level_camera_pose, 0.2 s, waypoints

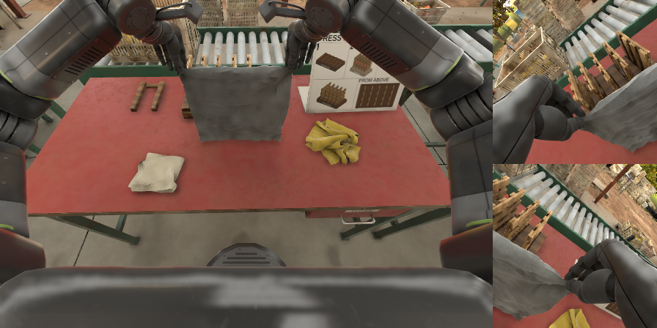R 121 295 498, 0 99 10, -2 -10 99, 0, tips 16 45 124, 22 54 127, 2 47 125, -12 47 122, -27 49 109. L -177 296 491, 0 99 10, 2 10 -99, 0, tips 16 -42 124, 22 -54 126, 4 -48 124, -13 -47 122, -27 -49 109. Base. Head 0 57. Camera 1415, 0 85 53, 100 0 0
R530574375500599510498490599000t500500500i500500500m500500500r500500500l500500500 L456574373500599510502510401000t500500500i500500500m500500500r500500500l500500500 B500500500 E500500

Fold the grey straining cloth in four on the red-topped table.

R531578369500600509498491600000t506541472i497472485m503488493 L456578367500600508502508400000t506457472i497527486m501511494l500499500 E501500
